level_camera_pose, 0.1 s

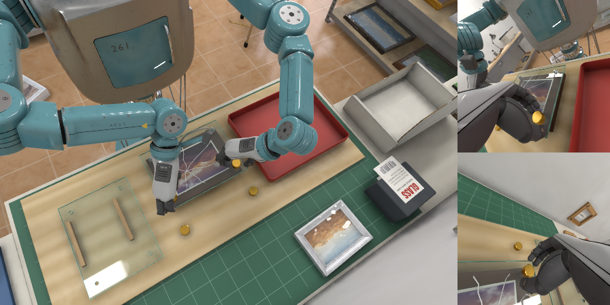R -97 700 223, 0 100 0, -17 0 -98, 35, tips 15 22 124, 24 72 125, 6 72 126. L 66 702 322, 0 100 0, 99 1 -11, 34, tips 15 -22 124, 24 -71 125, 6 -71 125. Base. Camera 768, 6 89 45, 100 -6 0
R476675306500600500483500402035t500500500i500500500m500500500 L517675331500600500599501489034t500500500i500500500m500500500 B500500500

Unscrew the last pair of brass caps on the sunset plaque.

R475675306499600500456500410035 L517675330500600500593500463034t500501500
